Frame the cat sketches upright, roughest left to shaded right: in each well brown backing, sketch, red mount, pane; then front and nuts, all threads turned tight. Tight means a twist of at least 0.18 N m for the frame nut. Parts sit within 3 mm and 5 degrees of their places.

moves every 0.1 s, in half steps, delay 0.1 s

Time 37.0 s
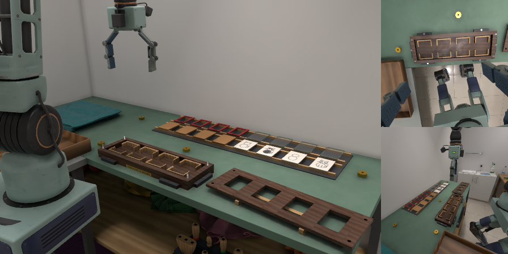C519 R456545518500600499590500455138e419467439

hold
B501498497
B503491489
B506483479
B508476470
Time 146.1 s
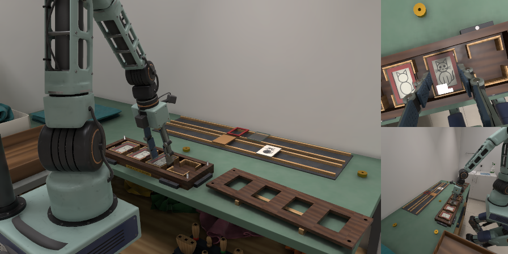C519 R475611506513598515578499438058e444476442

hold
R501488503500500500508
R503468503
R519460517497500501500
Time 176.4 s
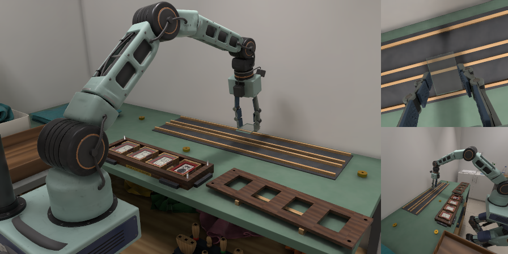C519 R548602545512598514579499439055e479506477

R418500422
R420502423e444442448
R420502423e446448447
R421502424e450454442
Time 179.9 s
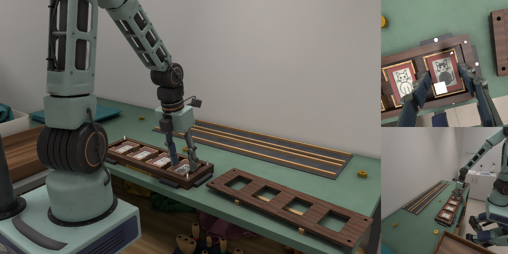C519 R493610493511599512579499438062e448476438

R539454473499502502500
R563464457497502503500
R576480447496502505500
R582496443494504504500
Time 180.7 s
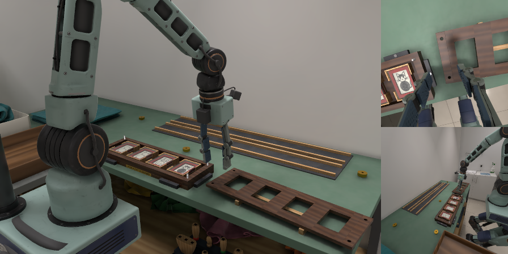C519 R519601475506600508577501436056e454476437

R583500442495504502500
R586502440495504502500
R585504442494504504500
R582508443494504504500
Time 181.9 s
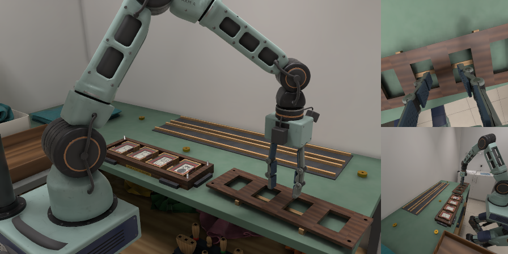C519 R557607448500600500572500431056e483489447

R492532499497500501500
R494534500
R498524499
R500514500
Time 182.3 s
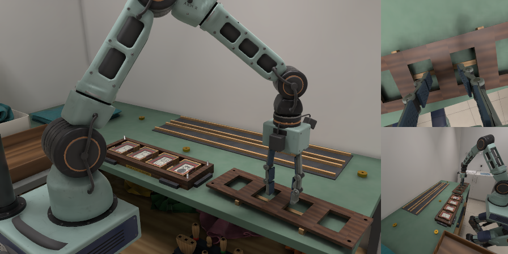C519 R556612447499600499572500431056e485491449

R500508500
hold
hold
R500500500500500500475
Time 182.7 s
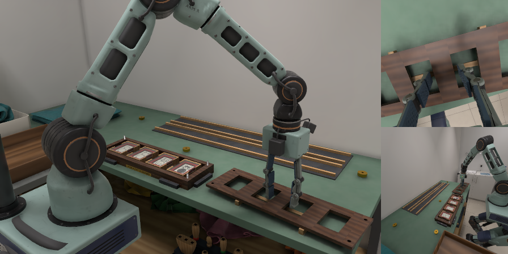C519 R556614447500600499572500431056e486492449

hold
hold
hold
hold
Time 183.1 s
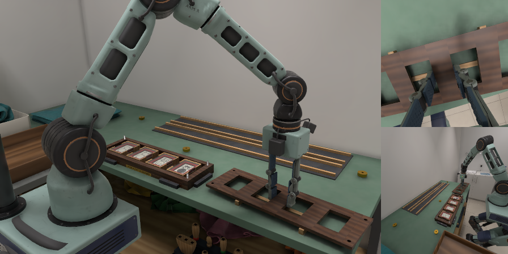C519 R556614447500600499572500431040e486492449

hold
R500496500
R500480500
R497460503
R480446516
R459444531
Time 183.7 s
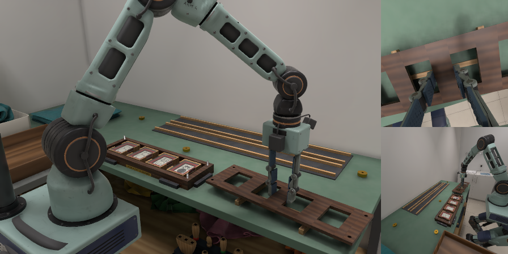C519 R556610448499600499572500431039e483490448

R438464545500498500500
R424486557
R418498561
R415500562501498503500
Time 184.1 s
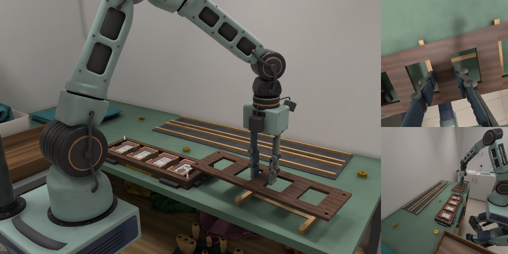C519 R543602457500600499573499432039e471483446

R415500562501496503500
R418498561502496501500
R418498561502496501500
R417498563
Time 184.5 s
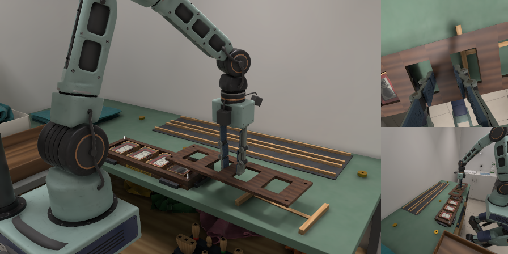C519 R525602471500600499574500433039e460479444

R418498561499496502500
R418498561
R415500562502496501500
R417500563
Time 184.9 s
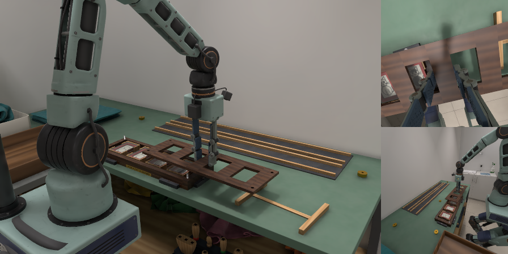C519 R507602484500600499576499435039e453477442

R416498560502496501500
R418498561501496503500
R415498562
R415500562502498501500
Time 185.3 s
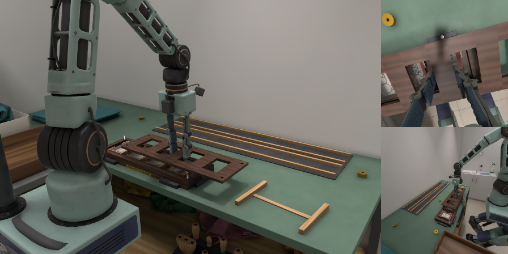C519 R489602498501600500578499437039e448477443

R419502559502496501500
R427504554
R446508540e483508525
R466512525
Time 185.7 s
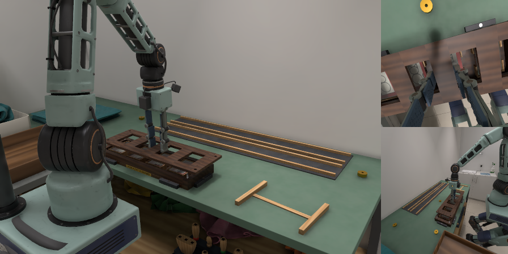C519 R471603511501600500579499438039e445478447

R484508513
hold
hold
hold
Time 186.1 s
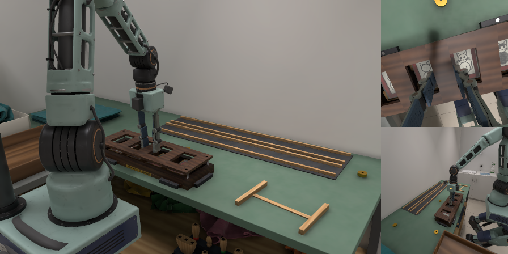C519 R467605514500600500579500438039e443479450

hold
hold
R501500498
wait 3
R500500500
R503506499498498499500
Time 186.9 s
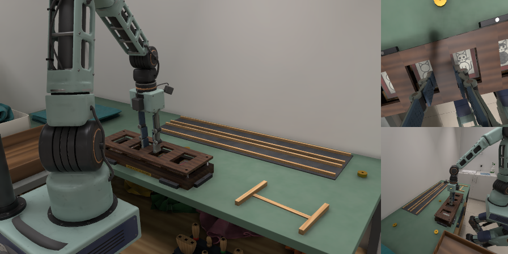C519 R467605514500600500579500438039e443479450

R503508499
R500508500498500499500
R500508500
R500508500
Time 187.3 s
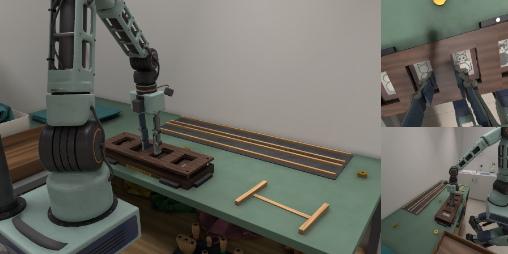C519 R467606514501600499579499439039e443479452

R501508498
R500508500
R500510500
R500508500
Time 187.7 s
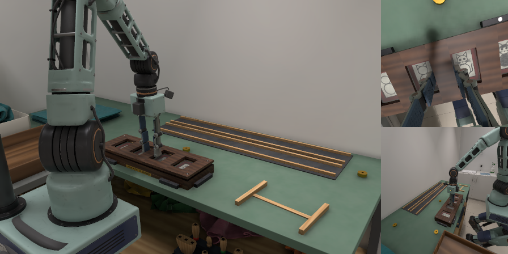C519 R467609514501600499579499439039e443480453

R500506500
R500502500
hold
hold
R500500500500500500510
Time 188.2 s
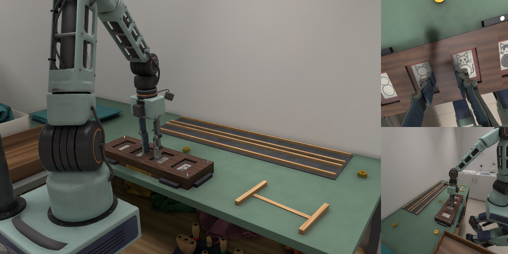C519 R467610514500600499579499439039e443480454

hold
hold
hold
R500490500
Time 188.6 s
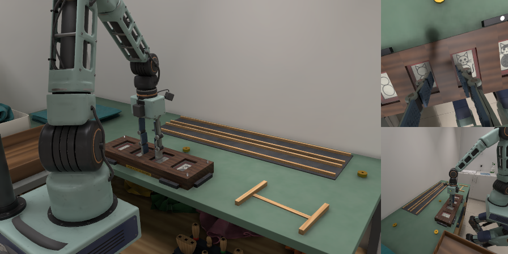C519 R467610514500600499579499439050e443480454

R500472500
R490456509500498500494
R468450524500496500500
R446458540500494500500
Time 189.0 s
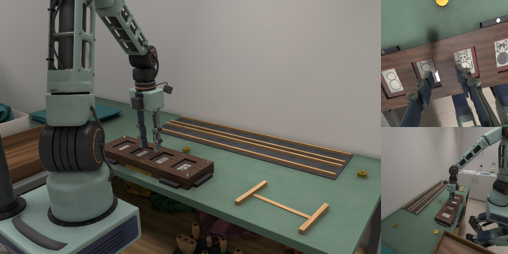C519 R466603515500600499580499439045e443479451

R433478552500490500500
R425496560499488502500
R422502563499486502500
R420500562502486501500
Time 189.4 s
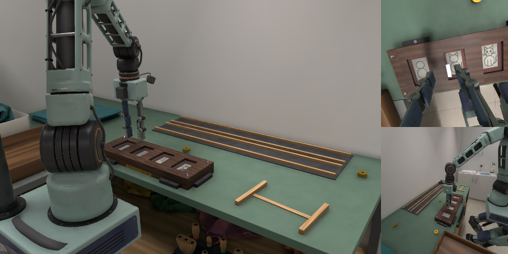C519 R451599527500600499584499446044e439480454

R421500558502486501500
R423500559502484501500
R422500563502484501500
R422502563502486501500
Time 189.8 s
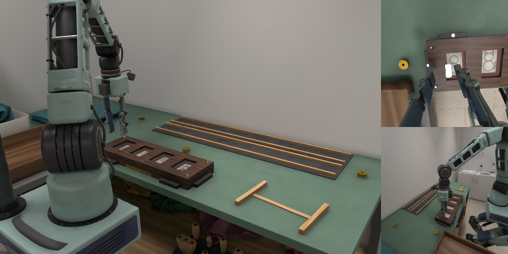C519 R434599541501600499590499456044e434485463

R421504560502486501500
R429516555502488501500
R442536545502490501500
R461548531501492503500
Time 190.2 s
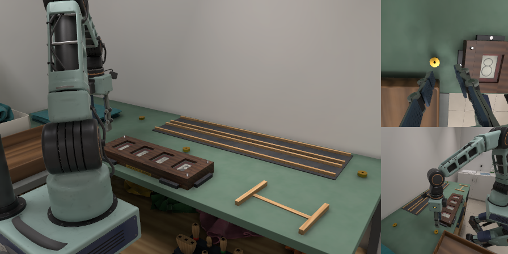C519 R417601554501600500594499465044e428492474

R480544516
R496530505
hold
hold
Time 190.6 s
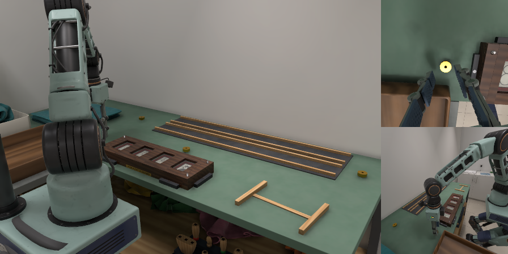C519 R414609557500600500595500467044e426498480

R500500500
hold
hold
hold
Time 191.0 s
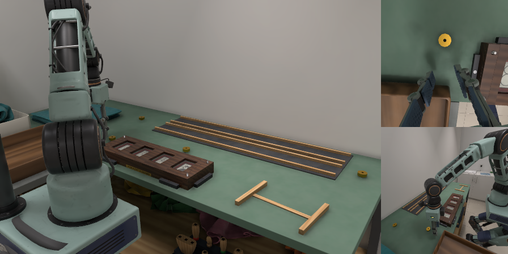C519 R413609557500600500595500467044e426498480

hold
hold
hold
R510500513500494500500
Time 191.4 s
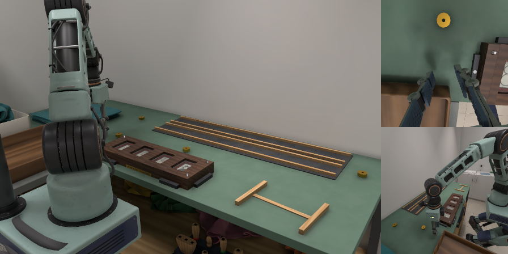C519 R413609557500600500595500467044e426497480

R520500530500486500500
R533500551500472500500
R541500563501460498500
R544502566501458498500
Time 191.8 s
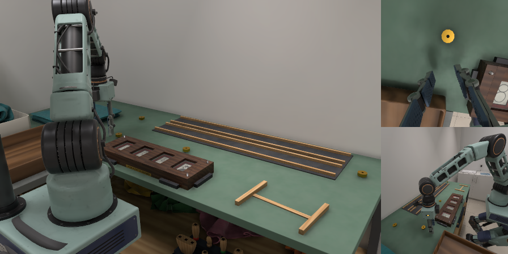C519 R419609565500600500598500483044e429501485

R541502563500462500500
R532500548502474501500
R523500533502486501500
R510500517
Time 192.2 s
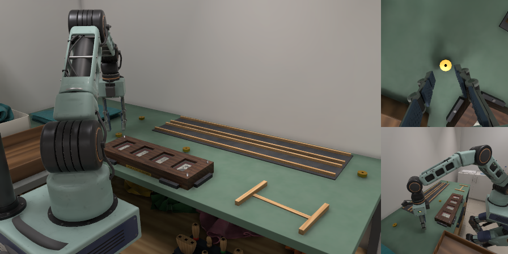C519 R427610577500600500600500507044e434511493

hold
hold
hold
R498518499
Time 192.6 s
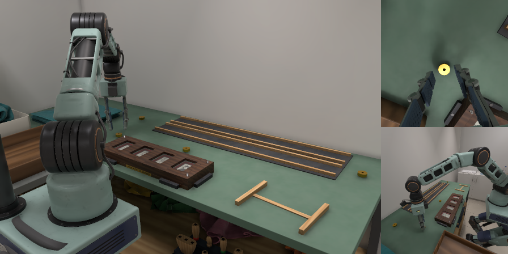C519 R428610578500600500600500508044e435512495

R497534501
R499536502
R500524500
R501514498
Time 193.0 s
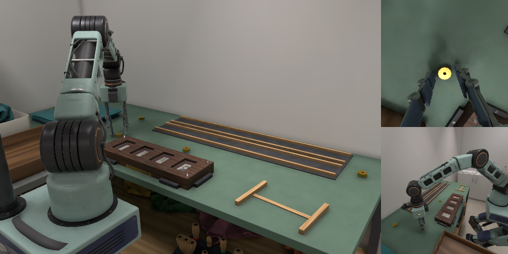C519 R427616578500600500600500508044e435514496

R500508500500500500474
hold
hold
hold
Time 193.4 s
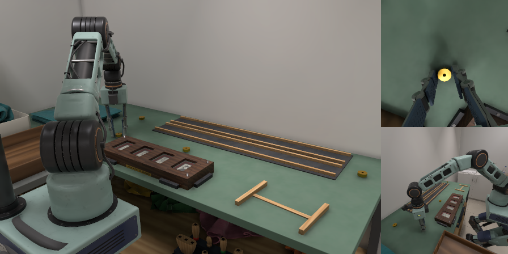C519 R427617578500600500600500508032e435515497

hold
hold
R500496500
R500480500500500500490
R500458500500498500500
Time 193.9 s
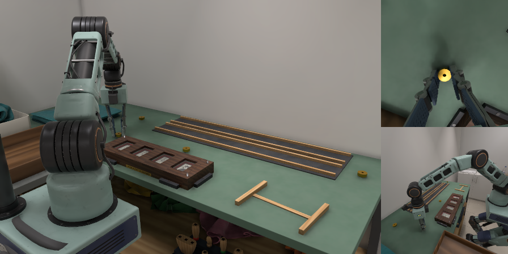C519 R427617578500600500600500508025e435515497

R499434493500490500500e494470478
R497418481500478500500e496458468
R493428454501456498500e507442453
R492452427501434498500
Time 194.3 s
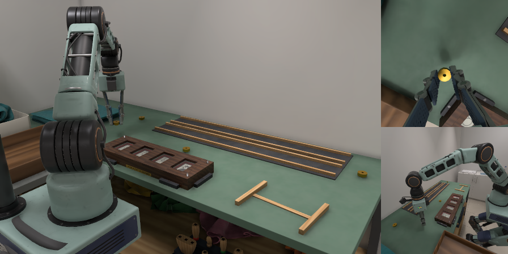C519 R427602575500600501598500521024e434509492

R488474415498424499500
R485490416498422499500
R485500416498420499500
R486500414498420499500
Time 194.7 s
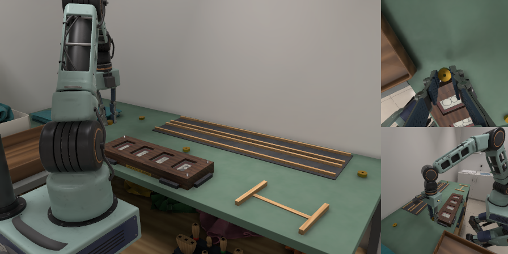C519 R424597557500600501571499571024e438494478

R486500410498424499500
R486502414498436499500
R491506433498458499500
R494508456498478499500
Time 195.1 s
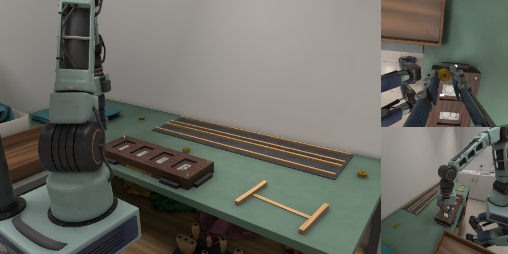C519 R421597538500600501525499597024e441485464

R498506480
R498502495
hold
hold
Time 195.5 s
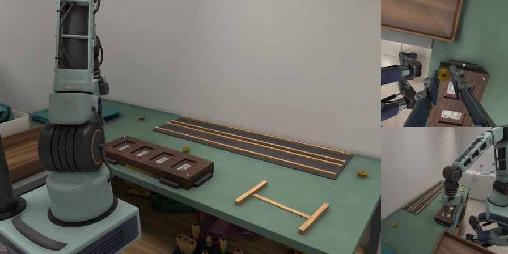C519 R420599534500600500520500598024e441483461

R508512497
R515526495
R514528497
R510524498
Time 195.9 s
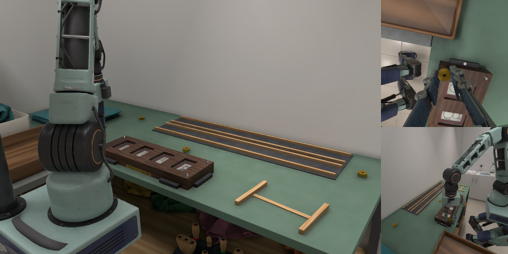C519 R422602533500600500520500598024e441484462

R504518500
R500514500
R500510500
R500506500
